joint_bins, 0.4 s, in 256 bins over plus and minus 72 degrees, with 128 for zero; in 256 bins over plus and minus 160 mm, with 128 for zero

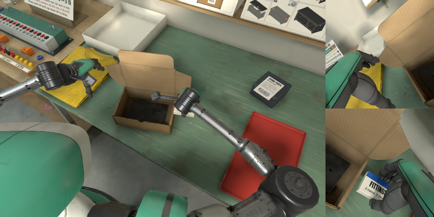R joints 71 57 -73 116 45 -72 61, 520 -180 120, -1 1 -100, 100 -1 -1, 44, tips 15 16 124, 21 75 125, 4 75 125, -12 75 122, -28 71 109. L joints 72 55 -58 128 44 -86 61, 499 150 240, 17 0 -99, -99 2 -17, 96, tips 15 12 123, 21 -105 124, 4 -107 125, -12 -107 122, -27 -101 104. Torso joints 261. Base. Camera 43 -237 838, 53 17 -83, 21 -98 -6

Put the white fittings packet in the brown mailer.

130 103 122 122 118 116 142 78 128 128 128 128 128 128 128 128 128 128 128 128 128 128 128 128 128 128 128 128 128 128 255 128 128 128 128 128 128 128 128 128 128 128 128 128 128 128 128 128 128 128
